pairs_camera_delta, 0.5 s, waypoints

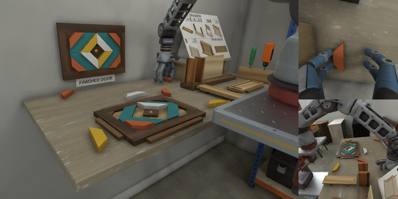R 82 -119 1105, -4 94 35, -63 25 -73, 79, tips 19 -47 146, 18 48 147, -18 49 147, -18 -49 147. Camera 287, 4 -94 -34

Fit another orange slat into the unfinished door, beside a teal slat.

position x=-3 y=+1 z=-4 grip=-27 thumb thumb_x=+0 thumb_y=+11 thumb_z=+0 index index_x=+0 index_y=-15 index_z=+0 middle middle_x=+0 middle_y=-14 middle_z=+0 ring ring_x=+0 ring_y=+14 ring_z=+0
